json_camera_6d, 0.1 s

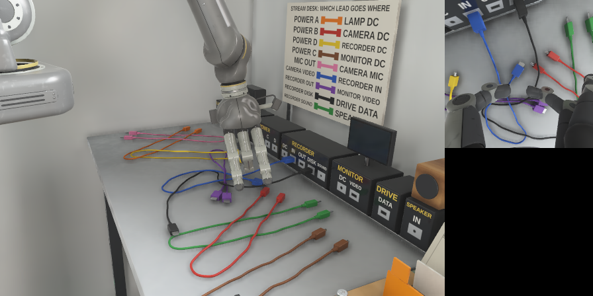R 60 44 929, 18 94 31, 5 30 -95, 27, tips 0 -27 157, 30 124 158, 0 24 159, -30 121 160. Base. Camera 1267, 0 -94 -34
{"arm": {"position": [0.060, 0.044, 0.929], "rotation": [0.983, -0.185, -0.010, 0.047, 0.302, -0.952], "gripper": 0.027, "thumb": [0.000, -0.027, 0.157], "index": [0.030, 0.124, 0.158], "middle": [0.000, 0.024, 0.159], "ring": [-0.030, 0.121, 0.160]}, "base": [0.000, 0.000, 0.000]}

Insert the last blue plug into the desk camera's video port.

{"arm": {"position": [0.060, 0.045, 0.929], "rotation": [0.983, -0.184, -0.008, 0.048, 0.301, -0.952], "gripper": 0.029, "thumb": [0.000, -0.028, 0.158], "index": [0.030, 0.125, 0.157], "middle": [0.000, 0.025, 0.160], "ring": [-0.030, 0.126, 0.156]}, "base": [0.000, 0.000, 0.000]}
